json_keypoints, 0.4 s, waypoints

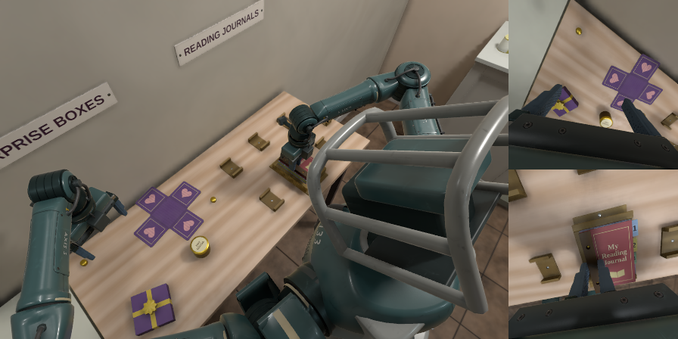R 389 -149 75, 1 -1 -100, 17 -98 1, 18. L 462 410 185, 1 0 -100, 50 -87 0, 110. Base. Camera 33 274 822, 46 -34 -82, -60 -80 -1
{"right": {"points": [387.8, -148.0, 195.5, 385.4, -130.7, 75.3, 391.9, -167.7, 75.7]}, "left": {"points": [460.3, 409.6, 304.9, 494.1, 353.5, 185.2, 429.0, 466.0, 184.6]}, "base": [0.0, 0.0, 0.000]}

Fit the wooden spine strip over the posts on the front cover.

{"right": {"points": [389.0, -148.9, 192.4, 387.1, -133.5, 72.3, 392.6, -166.7, 72.6]}, "left": {"points": [460.2, 410.4, 305.2, 493.6, 353.8, 185.6, 429.3, 466.8, 184.8]}, "base": [0.2, -0.1, -0.001]}
